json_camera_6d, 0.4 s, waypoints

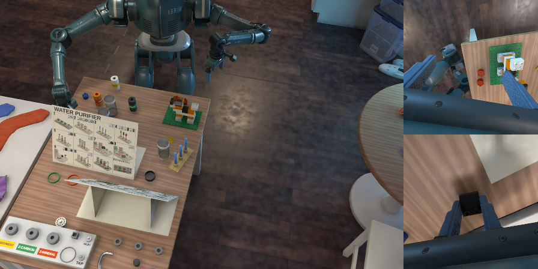R -672 -73 1906, -4 59 80, -47 70 -54, 31. L 65 -305 1858, -3 58 81, -55 67 -50, 110. Base. Camera 1567, 4 -58 -81
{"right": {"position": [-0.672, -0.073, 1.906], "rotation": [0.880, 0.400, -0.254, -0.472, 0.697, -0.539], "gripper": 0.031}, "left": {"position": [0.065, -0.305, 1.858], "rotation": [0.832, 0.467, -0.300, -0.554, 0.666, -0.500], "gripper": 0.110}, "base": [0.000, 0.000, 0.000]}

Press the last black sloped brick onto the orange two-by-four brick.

{"right": {"position": [-0.628, -0.140, 1.843], "rotation": [0.935, 0.300, -0.187, -0.353, 0.749, -0.561], "gripper": 0.000}, "left": {"position": [0.065, -0.305, 1.858], "rotation": [0.832, 0.467, -0.300, -0.554, 0.665, -0.500], "gripper": 0.110}, "base": [0.000, 0.000, 0.000]}
